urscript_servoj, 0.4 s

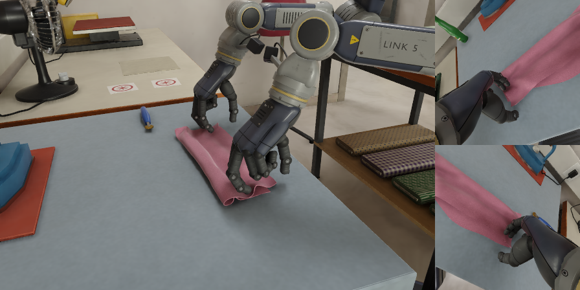R joints 72 22 -74 89 21 -69 0, 460 -276 21, -20 0 -98, 98 4 -20, 43, tips 15 18 125, 23 76 125, 6 76 125, -10 41 66, -21 39 60. L joints -22 21 -18 76 -10 -77 42, 462 -18 24, -20 -1 -98, -98 -3 20, 62, tips 15 -9 125, 24 -88 125, 6 -85 125, -10 -40 66, -21 -39 60. Torso joints 725. Camera 675 456 346, -24 -86 -45, -96 29 -4
servoj([1.2484, 0.3760, -1.2841, 1.5475, 0.3655, -1.2130, 0.0041]) # right
rq_move(141) # right
set_thumb([0.015, 0.018, 0.125]) # right
set_index([0.023, 0.076, 0.125]) # right
set_middle([0.006, 0.076, 0.125]) # right
set_ring([-0.010, 0.041, 0.066]) # right
set_little([-0.021, 0.039, 0.060]) # right
servoj([-0.3782, 0.3613, -0.3132, 1.3333, -0.1825, -1.3480, 0.7356]) # left
rq_move(91) # left
set_thumb([0.015, -0.009, 0.125]) # left
set_index([0.024, -0.088, 0.125]) # left
set_middle([0.006, -0.085, 0.125]) # left
set_ring([-0.010, -0.040, 0.066]) # left
set_little([-0.021, -0.039, 0.060]) # left
set_torso([0.725])

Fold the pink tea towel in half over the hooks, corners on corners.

servoj([1.2379, 0.3902, -1.2692, 1.5940, 0.3599, -1.2697, 0.0283]) # right
rq_move(131) # right
set_index([0.023, 0.078, 0.125]) # right
set_middle([0.006, 0.079, 0.126]) # right
set_little([-0.021, 0.039, 0.059]) # right
servoj([-0.3729, 0.3719, -0.3063, 1.3716, -0.1656, -1.3972, 0.7146]) # left
rq_move(85) # left
set_index([0.024, -0.086, 0.125]) # left
set_middle([0.006, -0.090, 0.126]) # left
